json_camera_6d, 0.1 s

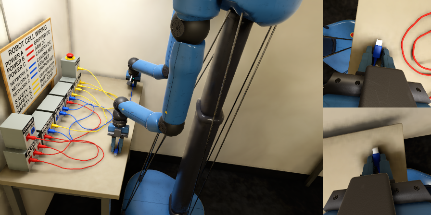R -195 -159 1672, -12 49 86, 99 14 5, 16. L -218 202 1170, -15 97 21, -99 -13 -8, 24. Base. Camera 1711, 15 -80 -58
{"right": {"position": [-0.195, -0.159, 1.672], "rotation": [0.096, -0.858, 0.505, 0.988, 0.143, 0.055], "gripper": 0.016}, "left": {"position": [-0.218, 0.202, 1.170], "rotation": [0.053, 0.215, -0.975, -0.988, -0.131, -0.083], "gripper": 0.024}, "base": [0.000, 0.000, 0.000]}

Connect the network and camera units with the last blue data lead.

{"right": {"position": [-0.194, -0.157, 1.672], "rotation": [0.095, -0.857, 0.507, 0.989, 0.140, 0.052], "gripper": 0.000}, "left": {"position": [-0.217, 0.203, 1.171], "rotation": [0.053, 0.215, -0.975, -0.988, -0.131, -0.082], "gripper": 0.000}, "base": [0.000, 0.000, 0.000]}
